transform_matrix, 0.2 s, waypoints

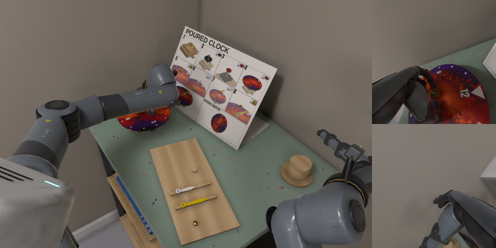R 637 -27 353, 67 73 -16, 70 -69 -21, 96, tips 17 -13 122, 29 106 123, 6 107 125, -18 107 121. L 541 629 52, 0 0 -100, 43 -90 0, 19, tips 17 -22 108, 26 -71 109, 6 -44 75, -13 -40 67. Camera 129 -144 783, 46 57 -68, 77 -63 -1
right matrix: 0.263 0.698 0.666 0.637 -0.024 -0.686 0.728 -0.027 0.965 -0.207 -0.163 0.353; gripper: 0.096; thumb: 0.017 -0.013 0.122; index: 0.029 0.106 0.123; middle: 0.006 0.107 0.125; ring: -0.018 0.107 0.121
left matrix: 0.903 0.429 0.001 0.541 0.429 -0.903 0.004 0.629 0.003 -0.004 -1.000 0.052; gripper: 0.019; thumb: 0.017 -0.022 0.108; index: 0.026 -0.071 0.109; middle: 0.006 -0.044 0.075; ring: -0.013 -0.040 0.067

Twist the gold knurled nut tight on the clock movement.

right matrix: 0.262 0.699 0.665 0.636 -0.024 -0.685 0.728 -0.027 0.965 -0.207 -0.163 0.353
left matrix: 0.832 0.554 -0.010 0.541 0.554 -0.832 0.001 0.627 -0.008 -0.007 -1.000 0.052; index: 0.027 -0.071 0.109; ring: -0.013 -0.040 0.066
